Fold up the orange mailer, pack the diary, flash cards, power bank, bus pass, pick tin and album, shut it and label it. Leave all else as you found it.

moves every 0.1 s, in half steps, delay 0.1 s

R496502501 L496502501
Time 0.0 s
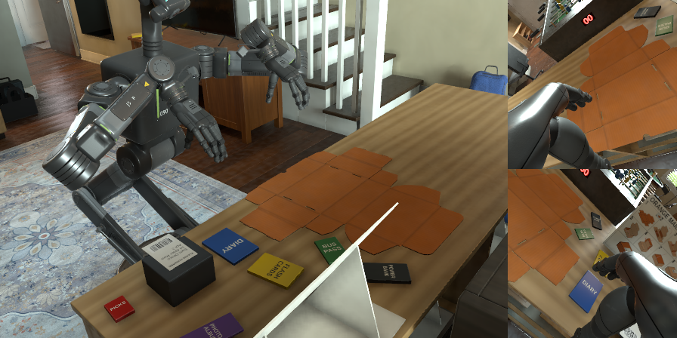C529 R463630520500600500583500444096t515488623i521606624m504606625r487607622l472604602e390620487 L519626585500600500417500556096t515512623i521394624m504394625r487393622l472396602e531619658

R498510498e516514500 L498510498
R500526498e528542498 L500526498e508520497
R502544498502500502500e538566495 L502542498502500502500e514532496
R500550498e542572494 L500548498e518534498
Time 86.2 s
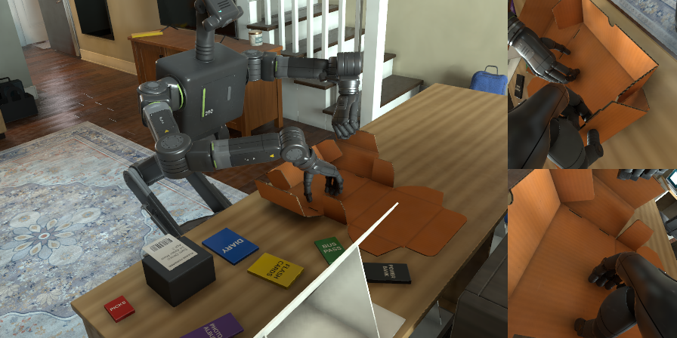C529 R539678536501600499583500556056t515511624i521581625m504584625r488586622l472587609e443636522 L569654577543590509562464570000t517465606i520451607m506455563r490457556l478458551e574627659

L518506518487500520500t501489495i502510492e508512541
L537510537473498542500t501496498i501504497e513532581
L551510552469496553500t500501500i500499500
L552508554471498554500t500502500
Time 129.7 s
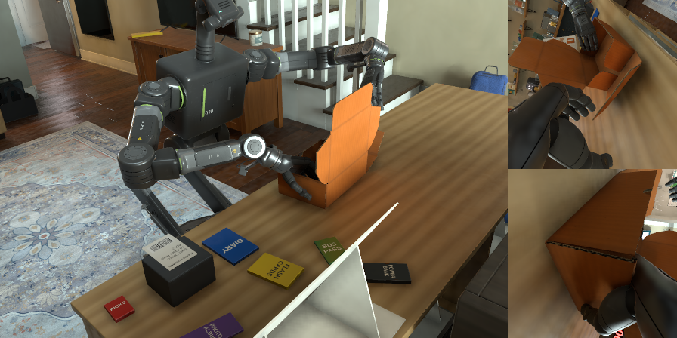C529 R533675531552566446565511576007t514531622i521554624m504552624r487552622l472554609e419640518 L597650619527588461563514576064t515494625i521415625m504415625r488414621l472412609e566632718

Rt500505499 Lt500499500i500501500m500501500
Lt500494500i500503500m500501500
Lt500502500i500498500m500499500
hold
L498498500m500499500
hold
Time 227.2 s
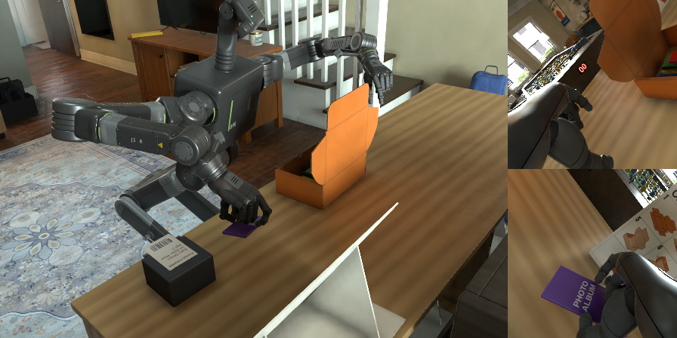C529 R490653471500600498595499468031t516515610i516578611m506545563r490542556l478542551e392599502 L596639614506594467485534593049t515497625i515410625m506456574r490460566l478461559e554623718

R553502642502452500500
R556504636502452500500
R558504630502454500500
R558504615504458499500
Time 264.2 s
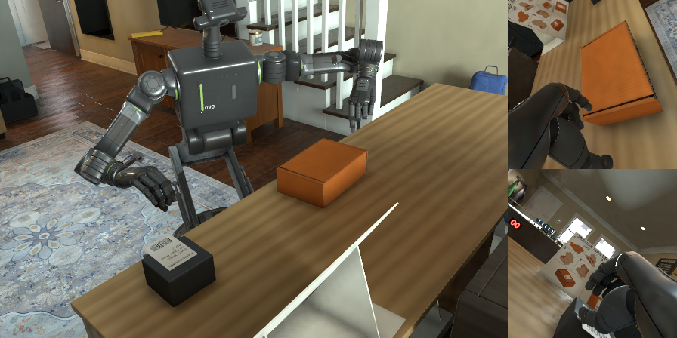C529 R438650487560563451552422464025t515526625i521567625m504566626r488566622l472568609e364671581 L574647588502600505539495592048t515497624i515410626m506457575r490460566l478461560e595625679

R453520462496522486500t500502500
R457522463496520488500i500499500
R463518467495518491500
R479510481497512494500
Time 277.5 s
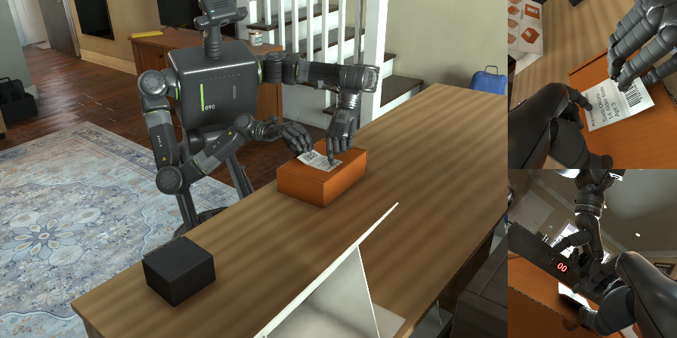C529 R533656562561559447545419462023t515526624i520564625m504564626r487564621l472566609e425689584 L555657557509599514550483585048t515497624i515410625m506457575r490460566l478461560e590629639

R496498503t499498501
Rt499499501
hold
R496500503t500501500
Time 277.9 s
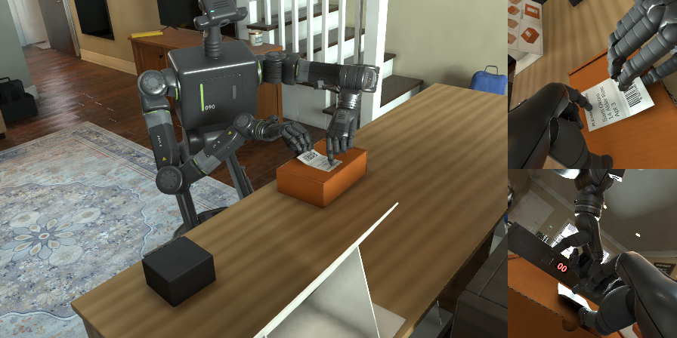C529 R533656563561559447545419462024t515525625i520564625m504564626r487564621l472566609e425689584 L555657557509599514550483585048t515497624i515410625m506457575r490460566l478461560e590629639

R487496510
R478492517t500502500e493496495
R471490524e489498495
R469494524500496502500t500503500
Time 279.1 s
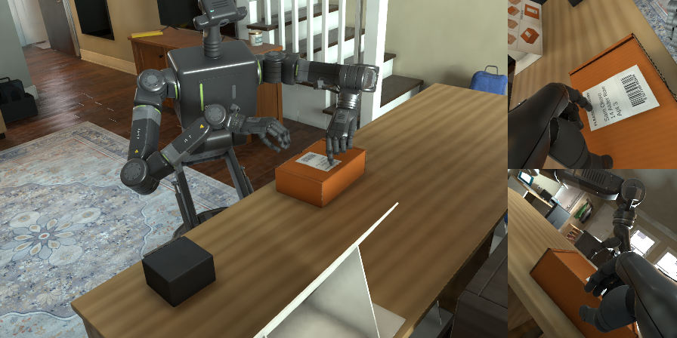C529 R514660580556582487580442483020t515529625i520564625m504564626r487564621l472566609e404674567 L555657557509599514550483585048t515497624i515410626m506457575r490460566l478461560e590629639

R498502502502496502500 Li499499499
hold
Li500499500
R498502500
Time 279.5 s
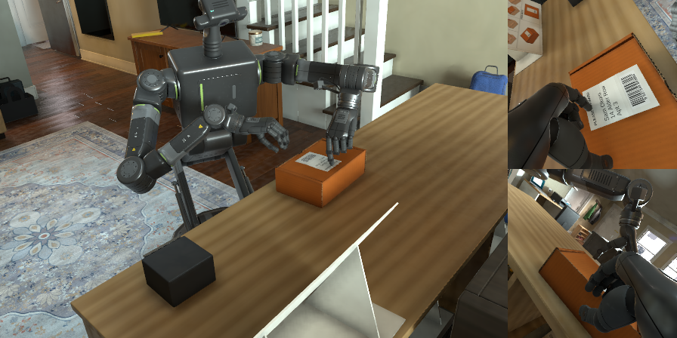C529 R514660580555583490582444485020t515529625i520564625m504564626r487564621l472566609e402672565 L555657557509599514550483585048t515497624i515410625m506457575r490460566l478461560e590629639

R498516500e496498499
R500540500 Li500499500
R503554496
R509546491
R514530486
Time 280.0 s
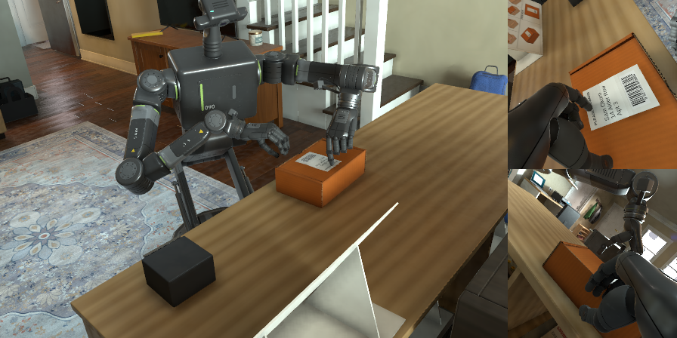C529 R514667580555583490582444485020t515529625i520564625m504564626r487564621l472566609e399675568 L555657557509599514550483585048t515497624i515410625m506457575r490460566l478461560e590629639

R518516483
R514508486 L493504507
L482504517
R500502500 L473504524i501499500
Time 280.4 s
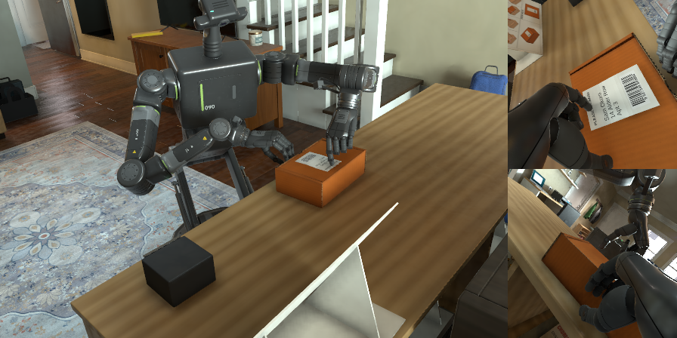C529 R518670577555583490582444485020t515529625i520564625m504564626r487564621l472566609e400675568 L555657557509599514550483585048t515497624i514410625m506457575r490460566l478461560e590629639

R498500502 L469504526
L467504527
L469504526
L469502526i501501500
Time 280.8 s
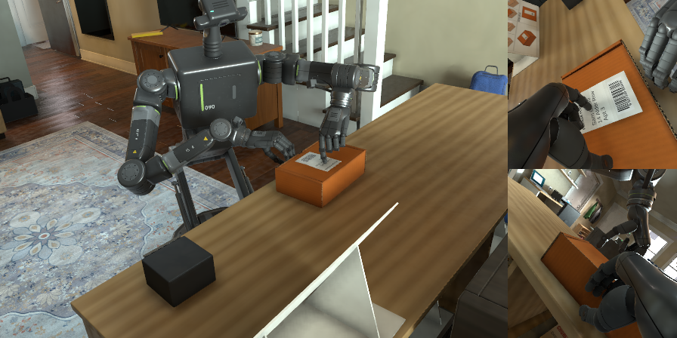C529 R518670577555583490582444485020t515529625i520564625m504564626r487564621l472566609e401675568 L549657562509599514550483585049t515497624i514408625m506457575r490460566l478461560e591629641

L469504526i501502501
L469502524i501502501
L469502524
L469502526i501501500e500490502
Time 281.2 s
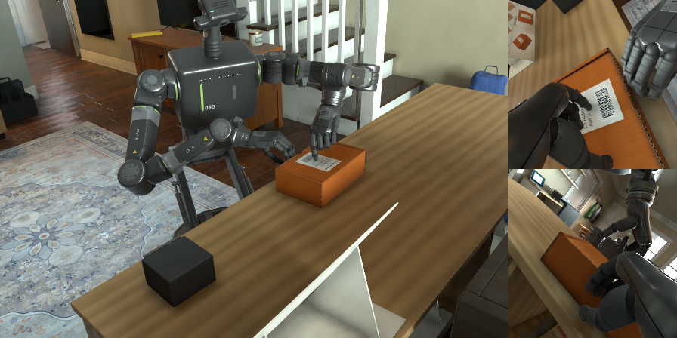C529 R518670577555583490582444485020t515529625i520564625m504564626r487564621l472566609e401675568 L544657566509599514550483585049t515497624i515409626m506457575r490460566l478461560e591629642

L469502526
L469502526
L469502524
L476500519i499499500
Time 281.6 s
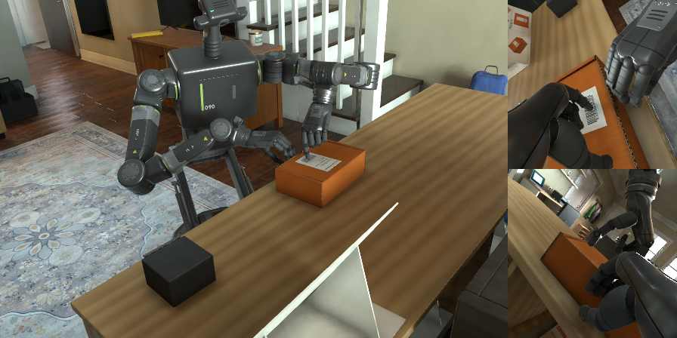C529 R518670577555583490582444485020t515529625i520564625m504564626r487564621l472566609e401675568 L538657571509599515550483585048t515497624i516410626m506457575r490460566l478461560e592629644

L485500512
hold
hold
L498502500
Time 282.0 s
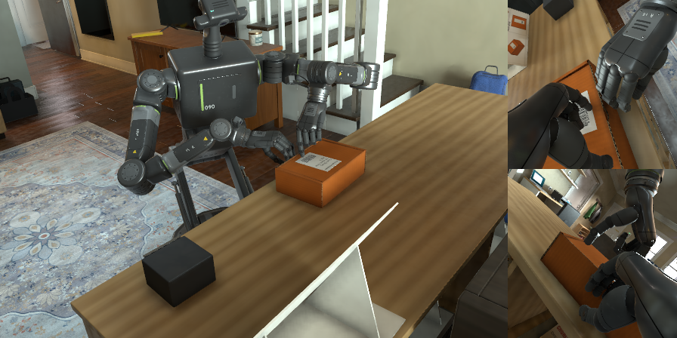C529 R518670577555583490582444485020t515529625i520564625m504564626r487564621l472566609e401675568 L535657574509598515550483585049t515497624i515409626m506457575r490460566l478461560e592629644

hold
L498504498
L498506498
hold
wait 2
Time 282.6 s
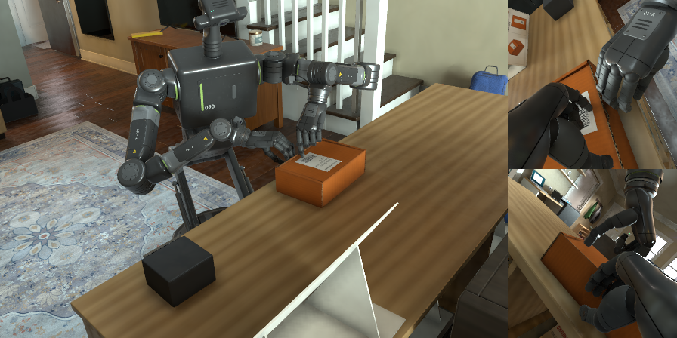C529 R518670577555583490582444485020t515529625i520564625m504564626r487564621l472566609e401675568 L535658573509599515550483585048t515497624i515410626m506457575r490460566l478461560e592629644

hold
L505490495i500499499
L515480488
L531478474
L545486460
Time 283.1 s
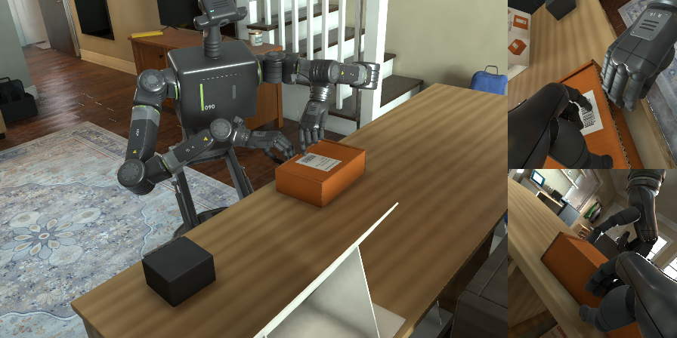C529 R518670577555583490582444485020t515529625i520564625m504564626r487564621l472566609e401675568 L538655572509598515550483585048t515497624i515410625m506457575r490460566l478461560e592628643

L556494450
L556500450
L553506457
L544510464
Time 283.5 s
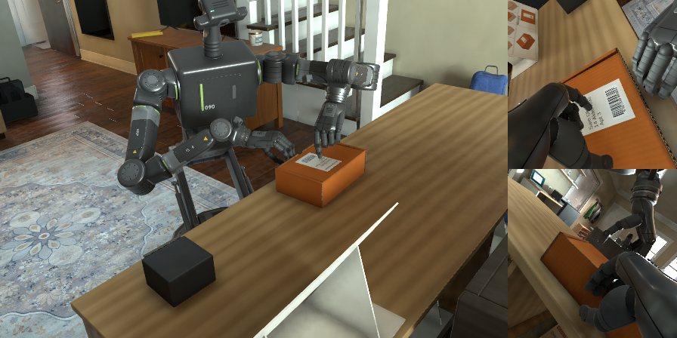C529 R518670577555583490582444485020t515529625i520564625m504564626r487564621l472566609e401675568 L549654562509598515550483585049t515497624i515409625m506457575r490460566l478461560e591628640

L527516476
L509520491
L489516508
L476508519e506494511
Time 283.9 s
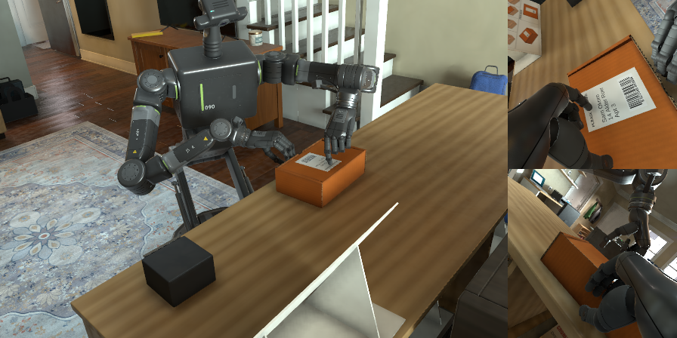C529 R518670577555583490582444485020t515529625i520564625m504564626r487564621l472566609e401675568 L554657558509598515550483585048t515497624i515409625m506457575r490460566l478461560e590629639

L469504526i500500501
L465504529i501501501
L465504529
L467506529
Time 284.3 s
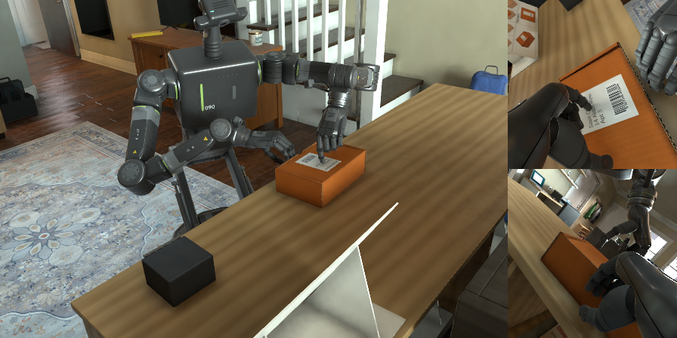C529 R518670577555583490582444485020t515529625i520564625m504564626r487564621l472566609e401675568 L548657562509599514550483585049t515497624i514409625m506457575r490460566l478461560e591629641

L468506531
L466506531
L465504529
L465504529
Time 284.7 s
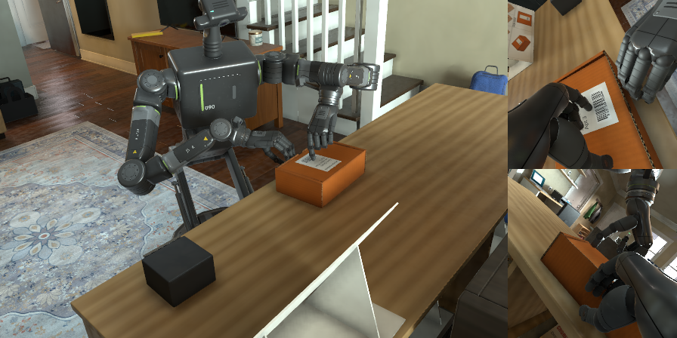C529 R518670577555583490582444485020t515529625i520564625m504564626r487564621l472566609e401675568 L542658568509599514550483585048t515497624i515410625m506457575r490460566l478461560e591629643

L467504529
L469504528
L478504519
hold
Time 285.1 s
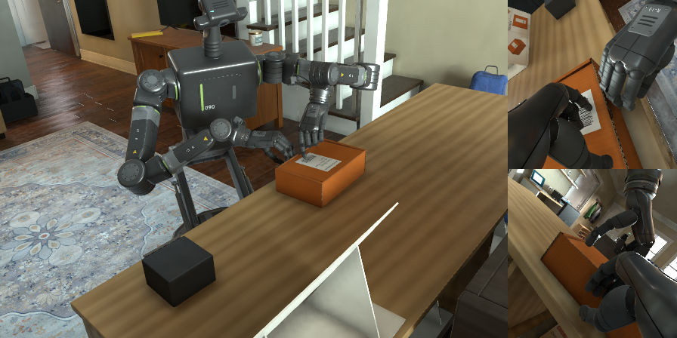C529 R518670577555583490582444485020t515529625i520564625m504564626r487564621l472566609e401675568 L536658573509599514550483585048t515497624i515410625m506457575r490460566l478461560e592629644

hold
hold
R483486512t500495500i501506501m500505500r500506500l500506500 L498480500t500506500i501494500
R473466522t500489500i501511501m500511500r500511500l500511500 L502454502500498500500t500511500i501488500
R468442514501500506500t500484500i500516500m500514500r501511500l500515500 L518432518490488503500t500514499i500487499
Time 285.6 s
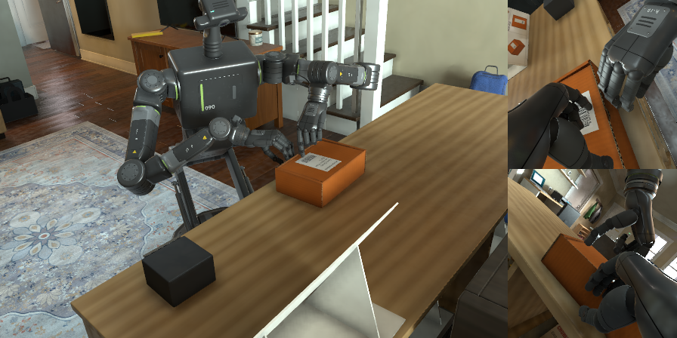C529 R516667579555583490581444485030t515525625i521569626m504569626r487570621l472572610e400674567 L536654573509599514550483585057t515502624i516403626m506457575r490460566l478461560e592628643

R471428498502500512500t500482500i500517500m500517500r501513501l500517499 L538432541481476507500i500491498
R469422466502500516500t500482500i500518500m500517500r500516501l501514499 L558446569475472509500t500505499
R462426439504500518500t500482500i500517500m500518500r500518501l501513497 L566464586477474509500
R455438417504500518500t500485500i500516500m500518500r500517499l500512496 L567480596483478506500
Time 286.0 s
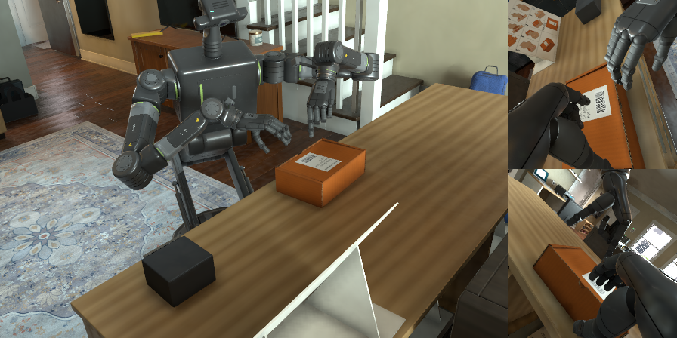C529 R510654575548587491586451485068t515505625i521589626m504588626r488586623l472590609e401665561 L544643582503600502537497593070t515512623i516397625m506457575r490460566l478461560e595625657

R449450406504500516500t500486498i500511499m500515499r500515499l500510495 L567486598487482506500
R448462398502500514500t500491498i500507499r500510499l499507496 L568492600489484506500
R450472396502500512500i500504499r500507500l499506497 L568494602489486506500
R452478395501500510500r500504500l499506497 L568498604488486504500e425484665
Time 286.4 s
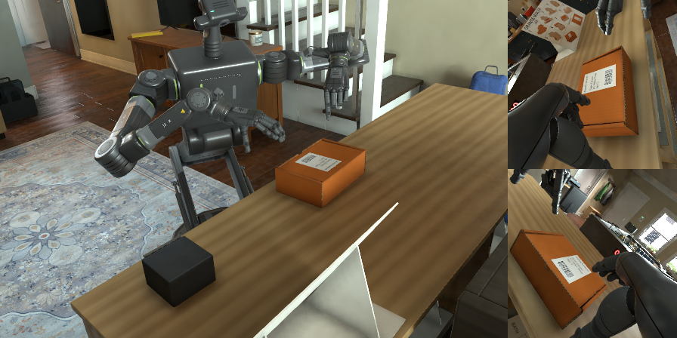C529 R500645556539592493590461484096t515489623i521604625m504605625r488604622l473599605e392650555 L558641601499600492525508597070t515512623i516397625m506457575r490460566l478461560e593622692

R457484405501500510500 L561498595490488503500e421494638
R471492437 L540500561494492503500e448502580
hold
hold
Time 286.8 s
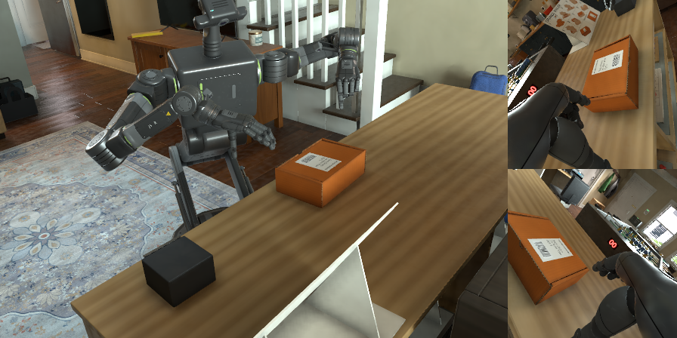C529 R493641540534594494592466484096t515488623i521605624m504606625r488607622l472604602e387644555 L568640617497599486518514597070t515512623i516397625m506457575r490460566l478461560e578619720

R498504500
hold
hold
hold
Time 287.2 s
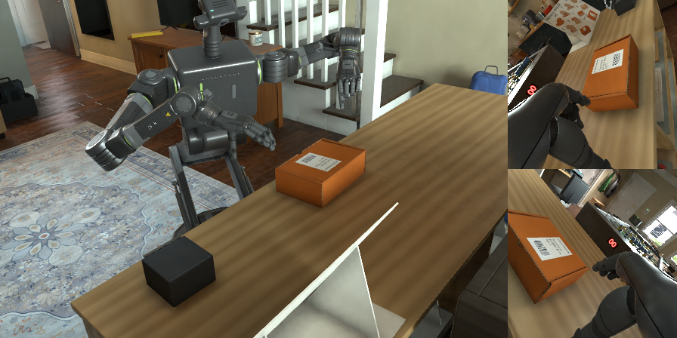C529 R493642540534594493592466483096t515488623i521605624m504606625r488607622l472604602e387644555 L568640616497599487518514597070t515512623i516397625m506457575r490460566l478461560e578619720

R498502500
hold
hold
hold
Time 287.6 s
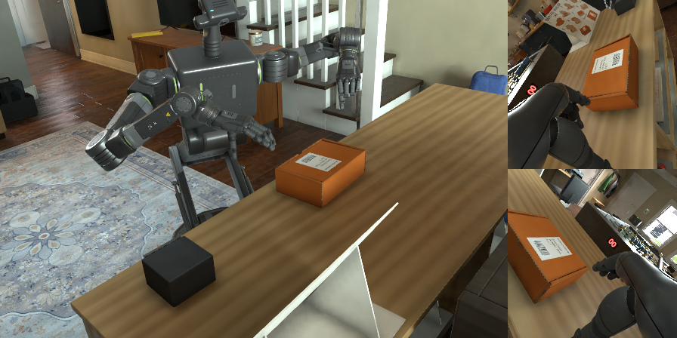C529 R493642540534594493592466483096t515488623i521605624m504606625r488607622l472604602e387644555 L568640616497599487518514597070t515512623i516397625m506457575r490460566l478461560e578619720

hold
hold
hold
hold
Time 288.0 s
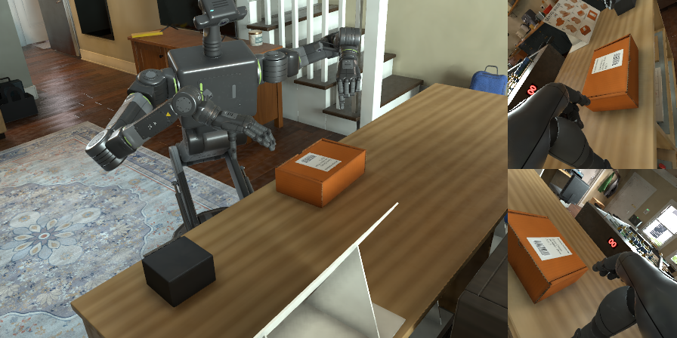C529 R493642540534594493592466483096t515488623i521605624m504606625r488607622l472604602e387644555 L568640616497599487518514597070t515512623i516397625m506457575r490460566l478461560e578619720

done
